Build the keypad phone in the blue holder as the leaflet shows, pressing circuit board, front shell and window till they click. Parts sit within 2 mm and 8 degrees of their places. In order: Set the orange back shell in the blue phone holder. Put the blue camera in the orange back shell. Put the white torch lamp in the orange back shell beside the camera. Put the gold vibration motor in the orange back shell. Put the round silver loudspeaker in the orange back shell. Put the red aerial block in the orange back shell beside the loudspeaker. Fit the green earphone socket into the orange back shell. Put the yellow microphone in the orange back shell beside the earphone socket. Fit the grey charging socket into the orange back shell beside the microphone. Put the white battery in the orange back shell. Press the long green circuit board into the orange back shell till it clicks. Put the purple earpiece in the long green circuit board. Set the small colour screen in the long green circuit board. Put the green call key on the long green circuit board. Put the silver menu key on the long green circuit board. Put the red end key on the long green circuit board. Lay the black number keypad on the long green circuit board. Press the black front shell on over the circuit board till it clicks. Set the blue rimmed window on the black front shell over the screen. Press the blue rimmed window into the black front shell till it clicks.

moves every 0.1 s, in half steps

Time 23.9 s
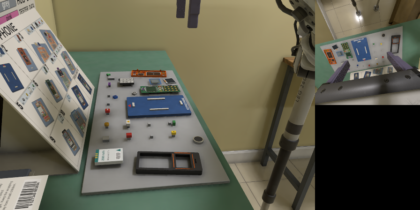C528 R519531406501600500514500401110e552504329

R500500500500500500468
R497506506
R492514519
R485526538500502500500
R479538554
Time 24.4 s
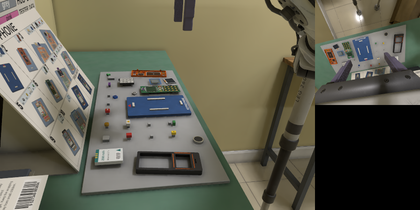C528 R517534411501600500513500401087e549504331

R472550569500502500500
R465558580500504502500
R464562586
R462564590502504502500e424536565
R462564590e422544570
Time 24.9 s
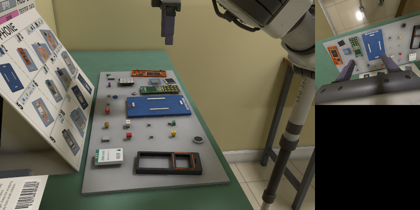C528 R508550432500600500510500401078e534506345

R462566590502504500500
R462562590
R462562590502504502500
R462564590502504502500
R462564590500504502500
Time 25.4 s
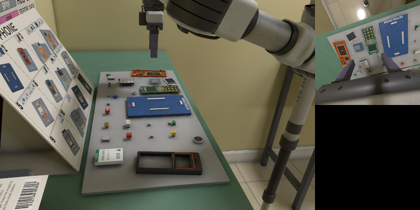C528 R499566454501600500507500400078e519514365

R460564590500504502500
R460564590502504502500
R460564590
R462562590502502502500
R467556579502504502500
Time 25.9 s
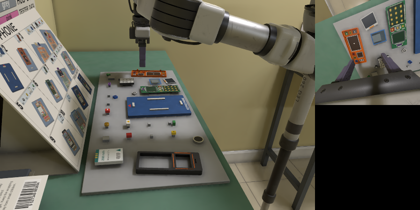C528 R489582477500600500504500400078e511523387

R474544563
R480530542
R488516525
R495508511
hold
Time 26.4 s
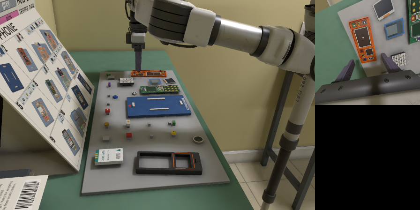C528 R486588484500600500503500400078e510528397

hold
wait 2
R500508500
R500518500498500500500
R500526500
R500526502
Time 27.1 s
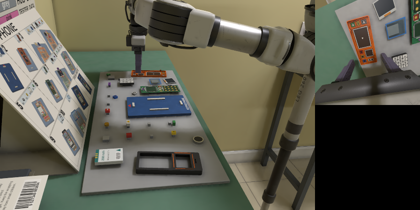C528 R486591484500600499503499400078e510529398

R500524502500502498500
R500520500
R500514500500500500500
R500508500
R500504500
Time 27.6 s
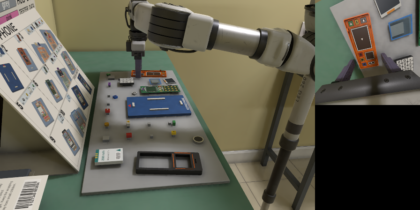C528 R486595485500600499503499400078e509531398

R500504500
R500502500500500500475
hold
hold
hold
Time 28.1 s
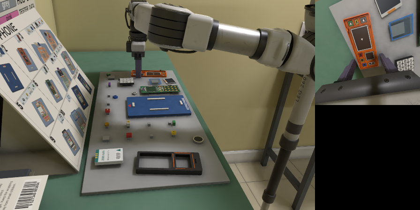C528 R486596485500600499503499400062e509531398

hold
hold
hold
R500500500500500500495
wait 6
R500492500
R500484498
R502470484
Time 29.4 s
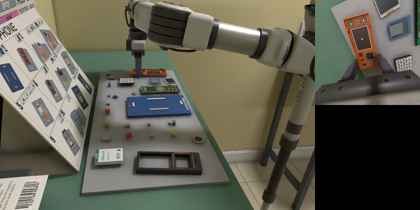C528 R486594484500600499503499400057e509531398

R505462467500498500500
R506462441
R511472423500496498500
R511486401500496498500
R514496390500494498500
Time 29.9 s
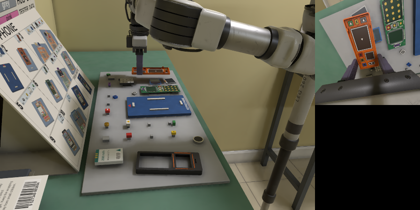C528 R488587466500600500506500400057e511526382

R515500382
R515502382498494500500
R513502382498494500500
R513502382500494498500
R515506382500494498500
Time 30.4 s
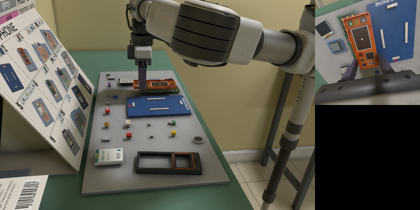C528 R492587436500600500511500401057e520525354

R515510386
R511514405498496500500
R507516429
R506514457
R504508476500498498500
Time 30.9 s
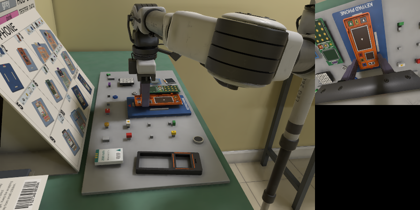C528 R495590418500600500513500401057e532526336

hold
hold
R500500500
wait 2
R498506502
R498512504500502500500
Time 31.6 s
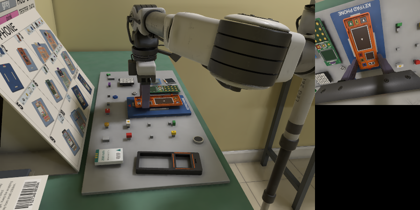C528 R495590417500600500514500401057e532527335

R498514504
R498510500
R500506500
hold
R500502500
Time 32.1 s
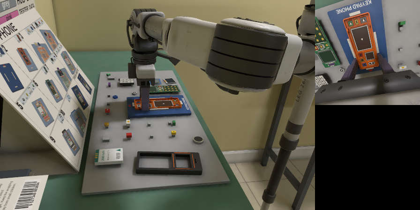C528 R494593417500600500513500401057e532528336

hold
hold
R500502500500500500510
R500502500500500500503
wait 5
R500492500
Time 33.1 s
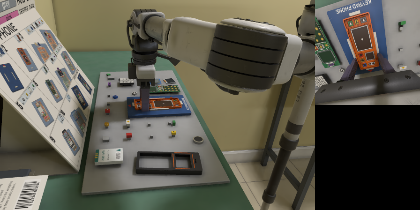C528 R494593417500600500513500401060e532528336

R500482500500498500500
R496470502500488500500
R491462507500474500500
R483464512500456500500
R477474516500440500463
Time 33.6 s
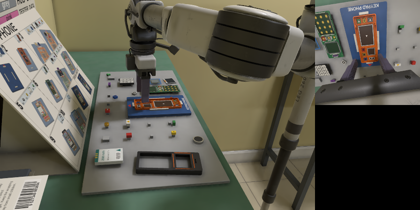C528 R493586419500600500529500404060e531524337

R470486519500424500500
R468494521500414500500
R466498521502408500500
R466500521502408500500
R464500521500408500500
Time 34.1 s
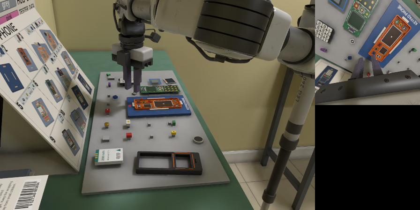C528 R485584424501600500586499449023e528519345

R464500521500408502500
R466500523502408502500e483502528
R466500523502408502500e480512526
R466508521502408500500e479512530
R466516521500410500500e483500532
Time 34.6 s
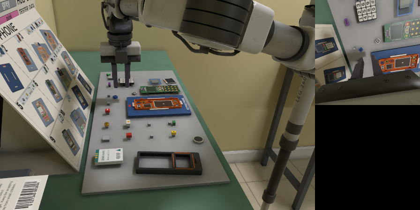C528 R476585429500600500596500527023e523518353

R474524519500426500500
R479526514500444500500
R487522507500464500500
R492514505502480502500
hold
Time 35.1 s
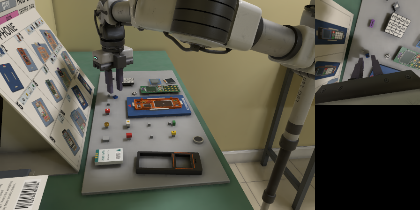C528 R471590432500600500575500566023e520519358

R500502498500498500500
hold
R500500500
hold
hold
R500508500
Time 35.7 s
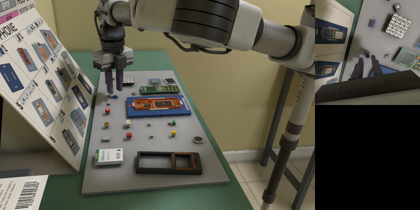C528 R471590432500600500574500567023e520519358

R502516498
R502520498500500498500
R500518498
R500512500
R500508500
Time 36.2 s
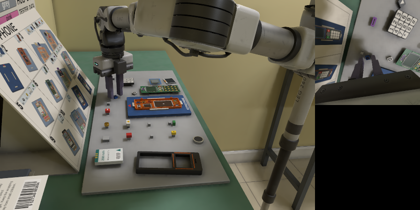C528 R471594432501600500574499567023e519521358

R500506500
hold
hold
R500500500500500500486
hold
hold
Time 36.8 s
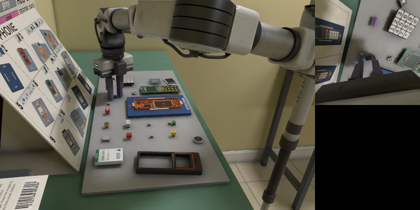C528 R471595432501600500574499567023e519522357

hold
hold
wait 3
R500490500
R504480498500504500500
R525462484500522500500
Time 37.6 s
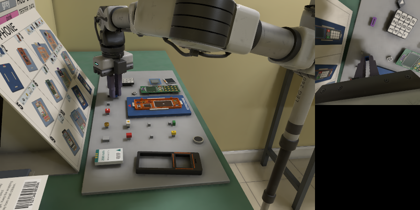C528 R472593432501600500575499566011e520521357

R551454465500546500500
R575472447498568500500
R585500442500578500500
R568514453500562498500
R542512472500538498500
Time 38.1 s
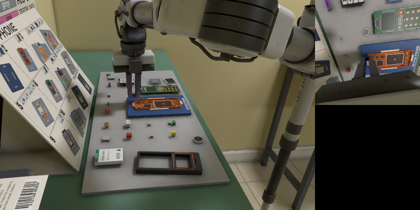C528 R488588421500600500598500521011e530518342

R519506490500516498500
R506504497
hold
hold
hold
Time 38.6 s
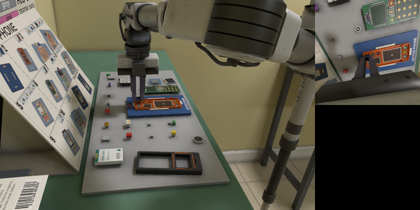C528 R490589419501600500599499514011e531519340

R500508500
R502514498
R502514498
R500508498
R498506500
